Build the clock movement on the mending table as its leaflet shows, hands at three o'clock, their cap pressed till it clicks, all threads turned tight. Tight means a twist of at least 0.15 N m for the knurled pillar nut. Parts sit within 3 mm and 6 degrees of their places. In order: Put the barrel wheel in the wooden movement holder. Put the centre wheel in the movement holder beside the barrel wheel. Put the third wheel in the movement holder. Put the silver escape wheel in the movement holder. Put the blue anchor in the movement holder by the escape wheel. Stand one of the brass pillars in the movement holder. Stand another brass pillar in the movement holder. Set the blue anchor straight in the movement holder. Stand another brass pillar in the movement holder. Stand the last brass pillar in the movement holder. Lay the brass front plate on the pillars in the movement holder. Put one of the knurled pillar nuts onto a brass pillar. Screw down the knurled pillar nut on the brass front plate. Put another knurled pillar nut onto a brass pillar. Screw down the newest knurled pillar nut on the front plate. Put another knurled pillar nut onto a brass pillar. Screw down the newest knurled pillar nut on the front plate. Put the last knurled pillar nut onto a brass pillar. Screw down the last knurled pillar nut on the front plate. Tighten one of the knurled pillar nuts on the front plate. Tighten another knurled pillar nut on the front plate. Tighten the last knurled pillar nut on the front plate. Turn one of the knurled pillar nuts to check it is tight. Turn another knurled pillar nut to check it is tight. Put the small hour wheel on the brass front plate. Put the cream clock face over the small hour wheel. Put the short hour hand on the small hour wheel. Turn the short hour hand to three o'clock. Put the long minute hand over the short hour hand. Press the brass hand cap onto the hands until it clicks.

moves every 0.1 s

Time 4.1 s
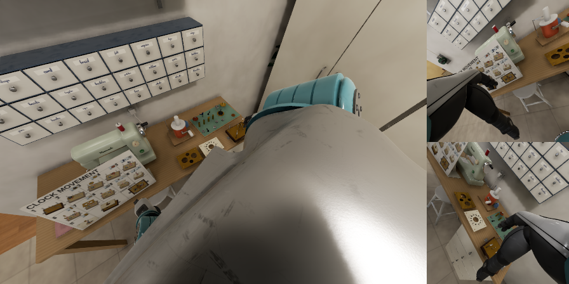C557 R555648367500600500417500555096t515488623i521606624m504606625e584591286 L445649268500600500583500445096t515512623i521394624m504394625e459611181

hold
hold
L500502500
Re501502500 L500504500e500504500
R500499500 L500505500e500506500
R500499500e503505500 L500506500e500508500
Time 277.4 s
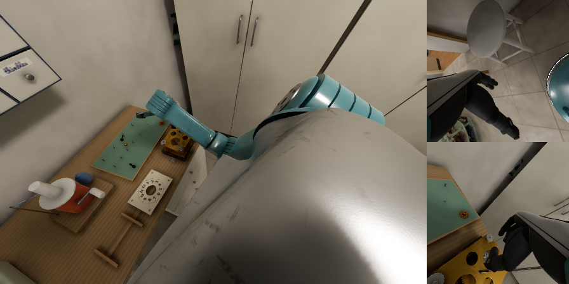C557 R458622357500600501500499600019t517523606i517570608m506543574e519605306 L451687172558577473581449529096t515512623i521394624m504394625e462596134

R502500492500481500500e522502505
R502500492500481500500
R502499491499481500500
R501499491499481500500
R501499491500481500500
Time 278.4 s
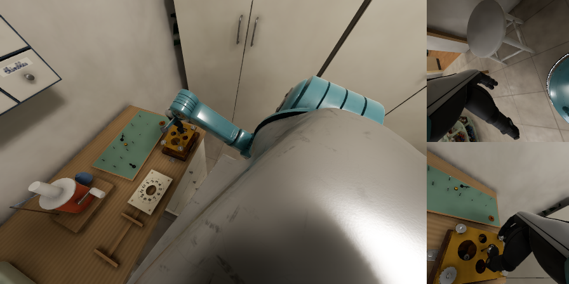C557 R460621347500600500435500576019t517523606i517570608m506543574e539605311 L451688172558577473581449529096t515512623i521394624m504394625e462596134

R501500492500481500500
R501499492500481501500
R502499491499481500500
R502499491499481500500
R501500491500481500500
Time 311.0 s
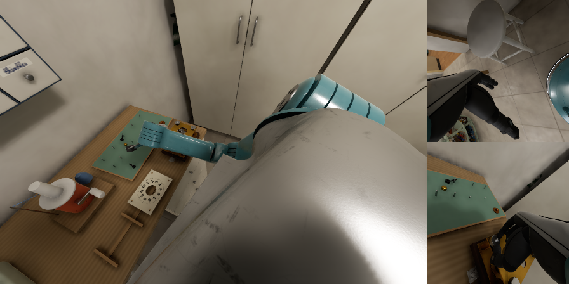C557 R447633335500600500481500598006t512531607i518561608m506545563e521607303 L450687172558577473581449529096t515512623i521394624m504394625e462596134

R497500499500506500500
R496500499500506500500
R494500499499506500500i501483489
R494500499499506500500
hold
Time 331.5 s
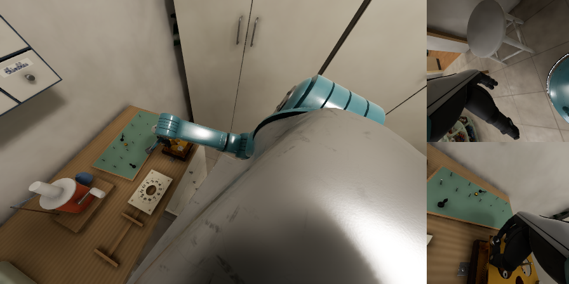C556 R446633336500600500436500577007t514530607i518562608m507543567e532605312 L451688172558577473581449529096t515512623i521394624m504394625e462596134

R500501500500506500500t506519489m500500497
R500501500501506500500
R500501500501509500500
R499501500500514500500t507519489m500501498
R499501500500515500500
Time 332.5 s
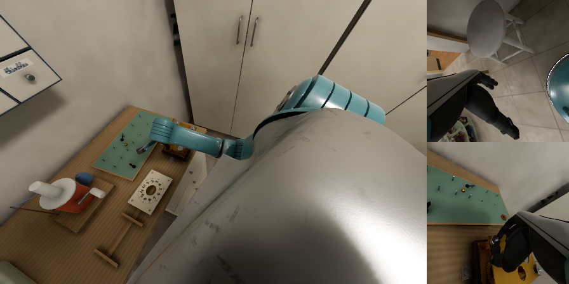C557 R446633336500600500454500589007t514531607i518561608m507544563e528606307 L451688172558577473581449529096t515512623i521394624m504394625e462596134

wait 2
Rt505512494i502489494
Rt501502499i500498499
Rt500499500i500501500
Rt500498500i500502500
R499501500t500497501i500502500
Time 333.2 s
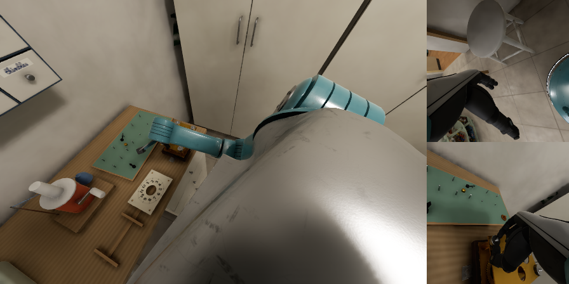C557 R446633336500600500454500589008t513530607i518562608m507544563e528606307 L451688172558577473581449529096t515512623i521394624m504394625e462596134

Rt500496501i500503500
Rt501492499i499508500m500499503
Rt502493499m500500506
Rt503497499m500499508
Rm500500506
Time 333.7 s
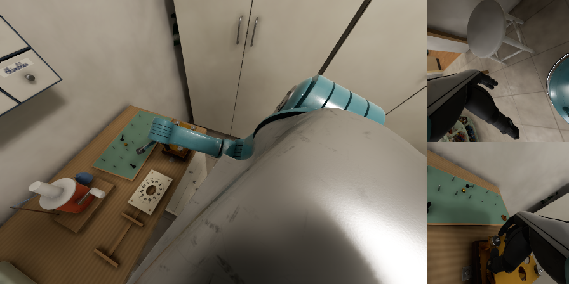C557 R446633336500600500454500589020t514522607i517570608m507544567e527606307 L451688172558577473581449529096t515512623i521394624m504394625e462596134

R500495500m500500505
R501484500
R502477502500497500500m500500502
R506477504500492500500
R509483506500487500500m500500501
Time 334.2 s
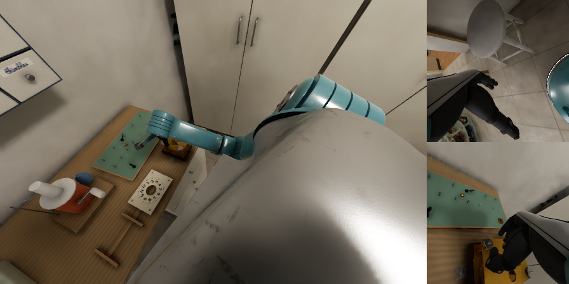C557 R447625336500600500450500586019t516523607i517571608m507543574e527605309 L451688172558577473581449529096t515512623i521394624m504394625e462596134

R512490508500484500500
R513495509500482500500
R513497509500482500500
R513498509500482500500
R513499509500482500500
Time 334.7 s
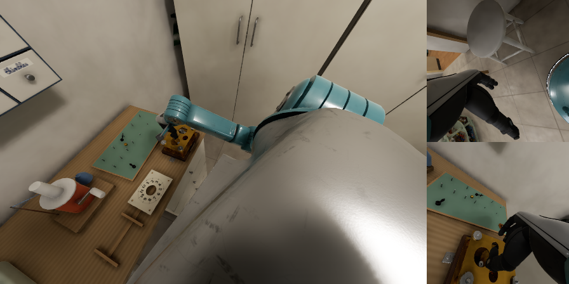C557 R454622341500600500425500566019t516523607i517571608m506543574e539601318 L451688172558577473581449529096t515512623i521394624m504394625e462596134

R513499509500481500500
R513500509500481500500
R513499509500482500500
R513499509499482500500
R513499509499482500500
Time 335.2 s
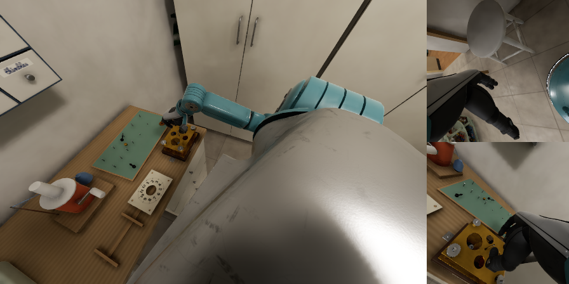C557 R460621345500600501409500540019t516523607i517571608m506543574e552594326 L451688172558577473581449529096t515512623i521394624m504394625e462596134

R513500509500482500500
R513499509500482500500
R514499509500482499500
R513499509500482500500
R513499509500482500500
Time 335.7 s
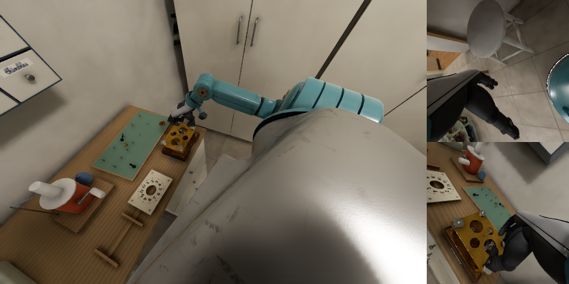C557 R468621350500600501400500505019t516523607i517571608m506543574e560585332 L451688172558577473581449529096t515512623i521394624m504394625e462596134

R513500509500482500500
R513501509500482500500
R513503508500482500500
R511507508500484500500
R509512507500487500500
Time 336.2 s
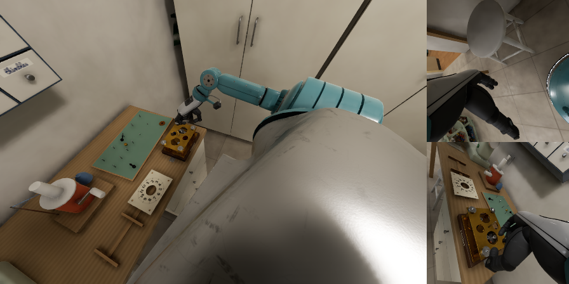C557 R474622355499600501404500473019t516523607i517571608m506543574e562579336 L451688172558577473581449529096t515512623i521394624m504394625e462596134

R505516504500492499500
R502515501500496499500
R501508500
hold
R500500500
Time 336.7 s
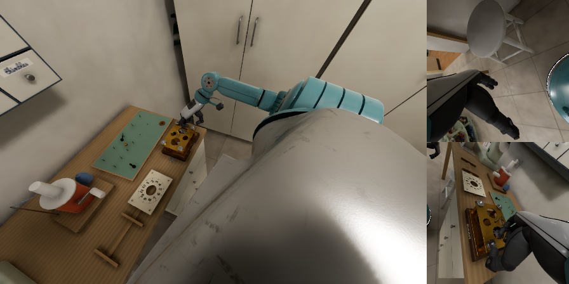C557 R476628356500600500406500465019t516523607i517571608m506543574e560580336 L451688172558577473581449529096t515512623i521394624m504394625e462596134

hold
Re499504497
Re494514490
Re489523484
Re486526482
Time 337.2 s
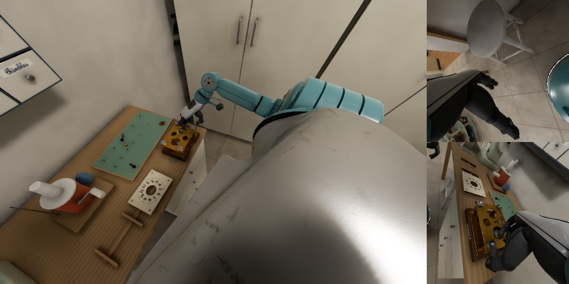C557 R476628356500600500406500465019t516523607i517571608m506543574e558586332 L450688172558577473581449529096t515512623i521394624m504394625e462596134

Re483525481
Re480524481
Re481519483
hold
hold
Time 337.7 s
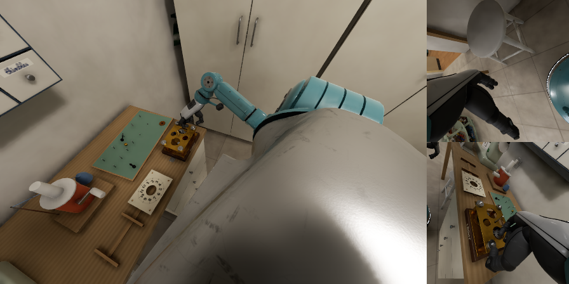C557 R476628356500600500406500466019t516523607i517571608m506543574e550596324 L451688172558577473581449529096t515512623i521394624m504394625e462596134

hold
hold
R500505500t501502500i500498500
R500510500t501502499i500498499
R500512500t501507498i501493498m500500498
R500511501t500501499i500498499m499500500
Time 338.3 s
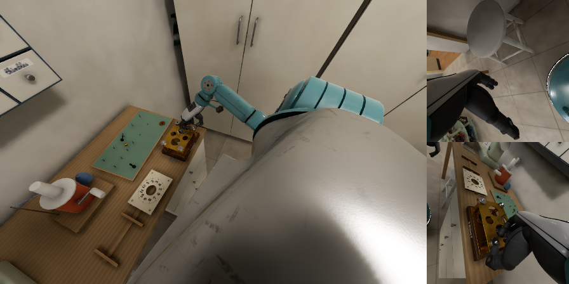C557 R476631356500600500406500465015t517525606i517568607m507543574e550596323 L451688172558577473581449529096t515512623i521394624m504394625e462596134

R500510500t500505499i501495499m500500498
R500509500t500499501i500502501m500500501
Rt500499501
R500502500
Ri499503501
Rt500498501
R500501500t500501500i499499501
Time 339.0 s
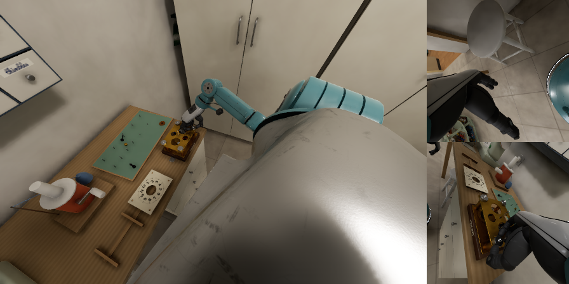C556 R476634356500600500406500466013t517527606i517567607m506543574e550597322 L451688172558577473581449529096t515512623i521394624m504394625e462596134

R500499500t500504500i500496501
R500497500
Rt501504500i501496500
Rt500498500i500495500
Rt500501499i500497499
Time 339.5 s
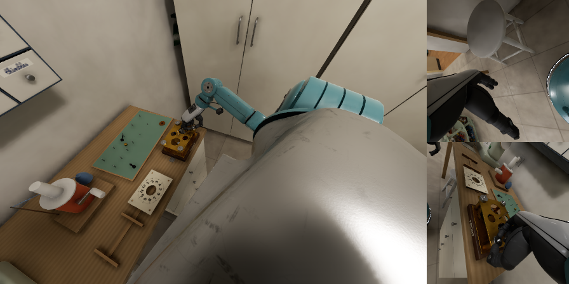C557 R476633356500600500406500465009t517529607i518563608m506543574e550597322 L451688172558577473581449529096t515512623i521394624m504394625e462596134

R500499500500501501500t501509496i502491495m500500498
R501499500500508501500t502517492i503485491m500500497
R501499500500515500500t502518491i503484489m500500497e503508487
R501499500500519500500t502519491i504481489m500500497
R501500499500519500500m500500497
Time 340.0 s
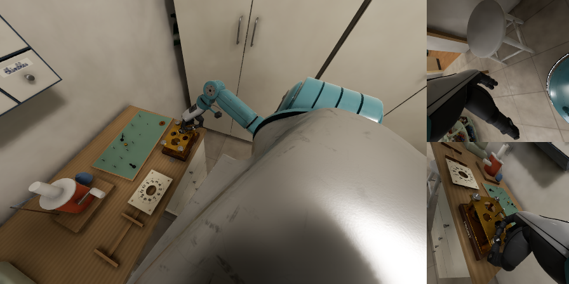C557 R476633356500600500401500486007t517531606i521562608m506544570e551599318 L451688172558577473581449529096t515512623i521394624m504394625e462596134

R501500498500519500500m500500497
R500500500500519500500t503519490m500500497
R500500501500519500500
R500500500500519500500i504481488m500500497
R500500500500519500500
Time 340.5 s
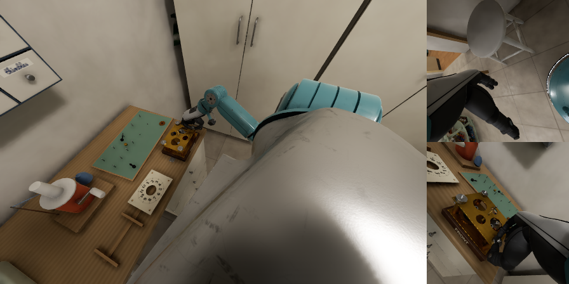C557 R476633356500600500402500521007t518531607i518562609m506544566e552603310 L451688172558577473581449529096t515512623i521394624m504394625e462596134

R501500500500519500500m500500497
R501500500500519500500
R501500500500519500500
R501500500500519500500m500501499
R501500500500519500500
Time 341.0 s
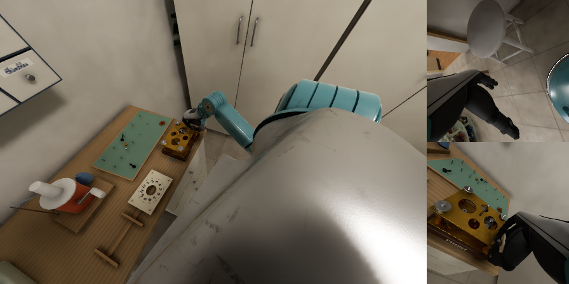C557 R476633356500600500415499553007t517531607i519563609m506544563e549607301 L451688172558577473581449529096t515512623i521394624m504394625e462596134

R501500500500519500500
R501500500500519500500
R501500500500519500500e488505488
R501500500499519500500e493503494
R501500500499519500500e496501498
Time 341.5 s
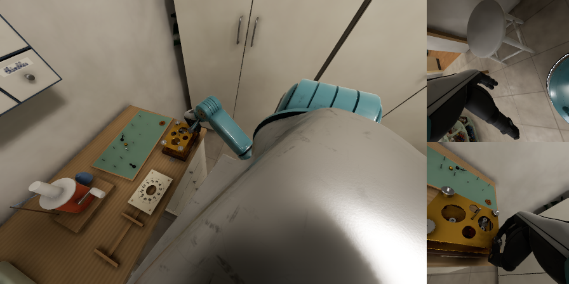C557 R476633356499600500438500579007t516531607i519563609m506545563e544610294 L451688172558577473581449529096t515512623i521394624m504394625e462596134

R501500500500519499500e497500499
R501500500500520499500e496500501
R502500500500519500500e496500502
R502500500500515500500e497500502
R502500501500510500500
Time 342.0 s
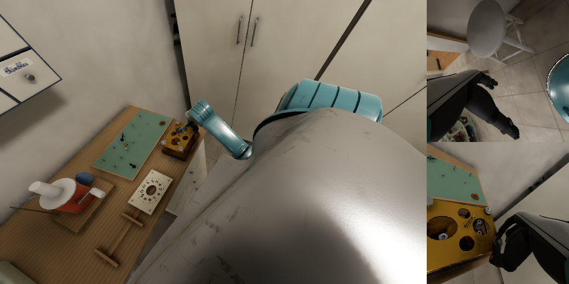C557 R476633356499600500463499593007t514531607i519563609m506545563e543610294 L451688172558577473581449529096t515512623i521394624m504394625e462596134

R502500501500507499500e498500502
R502500501500507499500
R503500501500507499500t509519490e498499503
R503500501499507500500
R503500501499507500500e498499503
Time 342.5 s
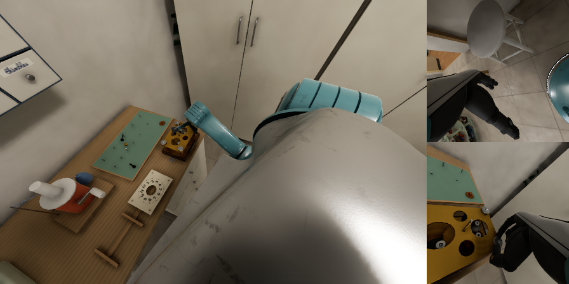C557 R476633356499600500475500597007t513531607i519563609m506545563e541610295 L451688172558577473581449529096t515512623i521394624m504394625e462596134

R502500500500508499500
R502500500500508499500e498500503
R501500500500498500500e502500501
hold
hold
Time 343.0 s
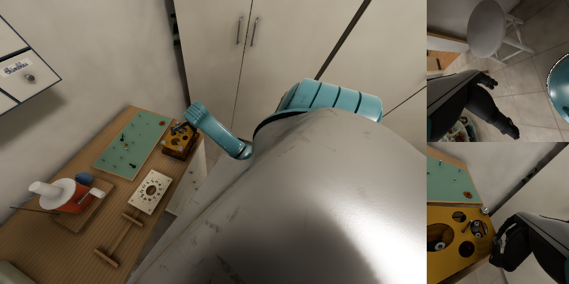C557 R476633356499600500476499597008t514531607i519563609m506545563e541610296 L451688172558577473581449529096t515512623i521394624m504394625e462596134

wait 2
Rt506513494i501487492
Rt501503499i500496499
Rt500499500i500501500
Rt500498500i500502500
R500500500t500497500i500503500
Rt500497500i500503500
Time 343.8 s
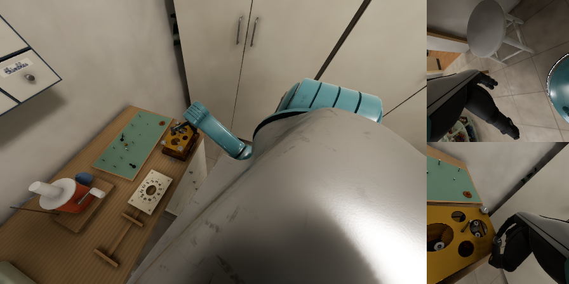C557 R476633356499600500477499597011t514529607i519565609m506545563e541610295 L451688172558577473581449529096t515512623i521394624m504394625e462596134

Rt500493501i499507499m500499503
Rt502495500m500500506
Rt502497499i498504499m500498507
Rt502500499i499501499m500500506
R500497500m500500505
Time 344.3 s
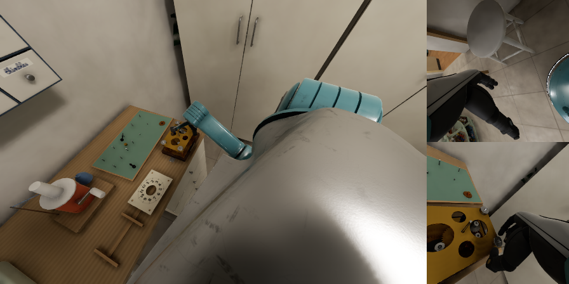C557 R476633356500600500477500597019t516523607i517571608m506543570e541610296 L451688172558577473581449529096t515512623i521394624m504394625e462596134

R500485499t501500500m500501504
R499476498500498500500t501500500
R497476493500492500500
R495481487500488500500
R493489482499484500500
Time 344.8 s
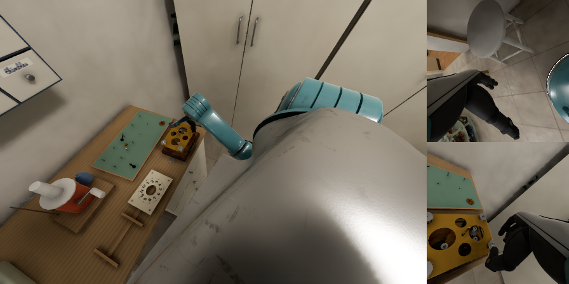C557 R475623353499600501467499595019t517523607i517571608m506544574e540609298 L451688172558577473581449529096t515512623i521394624m504394625e462596134

R492495480499482500500
R492498480500482500500
R492498480500482500500
R492498480500481500500
R492498480500481500500
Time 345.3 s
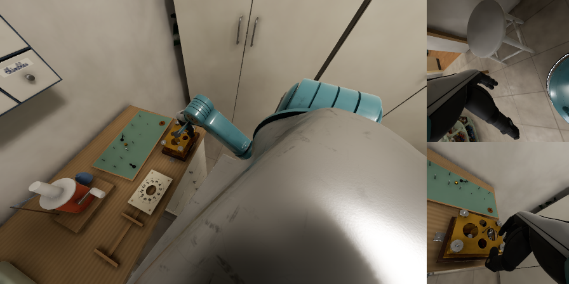C557 R471621342500600500438500578019t517523607i517571608m506544574e545608299 L451688172558577473581449529096t515512623i521394624m504394625e462596134

R492498480499482500500
R492498480499482500500
R492499480500481500500
R493501481500482500500
R493506483499484500500
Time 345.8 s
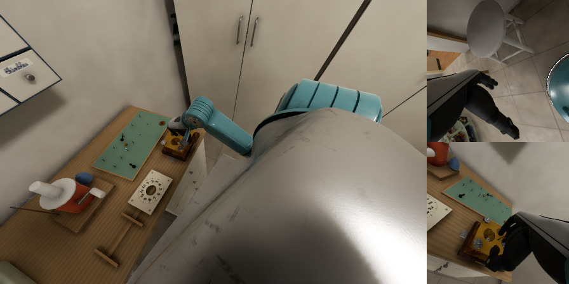C557 R467621332500600500415500553019t517523607i517571608m506544574e548607302 L451688172558577473581449529096t515512623i521394624m504394625e462596134

R494512486499487500500
R496516491500492501500
R499515496
R500509499500499500500
hold
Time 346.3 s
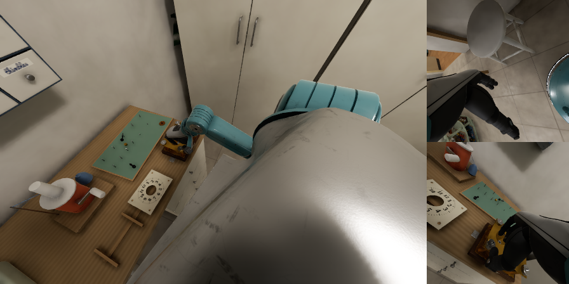C557 R465627328500600500409500542019t517523607i517571608m506544574e552607301 L451688172558577473581449529096t515512623i521394624m504394625e462596134

hold
R500500500
R500502500t501503500i500497500
R500506500t500503499i500497499
R500510500t500501500i499500500
